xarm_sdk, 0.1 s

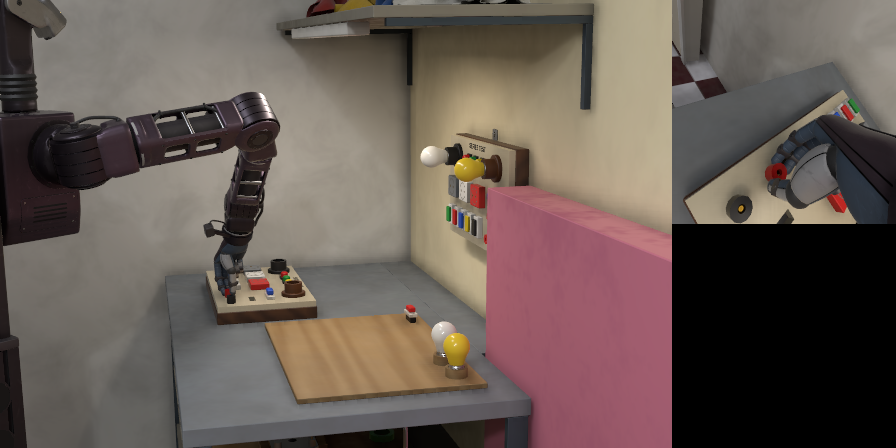R 473 -48 54, -6 -22 -97, 29 93 -22, 11, tips 11 26 104, 20 50 105, 4 50 104, -8 35 48, -18 34 43. Base. Camera -833 -1565 564, 72 67 -18, 68 -74 -2
arm.set_servo_cartesian([472.9, -47.6, 54.4, -167.0, 0.1, 162.7])
arm.set_gripper_position(119)
arm.move_thumb(10.6, 26.2, 103.8)
arm.move_index(19.7, 50.3, 104.7)
arm.move_middle(4.1, 49.9, 103.9)
arm.move_ring(-7.9, 34.6, 48.0)
arm.move_little(-17.9, 34.0, 43.2)
base.move(0.0, 0.0, 0.0)

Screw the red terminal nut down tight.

arm.set_servo_cartesian([471.5, -47.1, 54.0, -167.0, 0.1, 147.4])
arm.set_gripper_position(0)
arm.move_thumb(15.4, 45.1, 96.9)
arm.move_index(18.4, 42.8, 102.3)
arm.move_middle(4.3, 42.8, 100.8)
arm.move_ring(-8.4, 35.1, 47.5)
arm.move_little(-17.9, 35.0, 42.3)
base.move(-0.1, 0.0, 0.0)
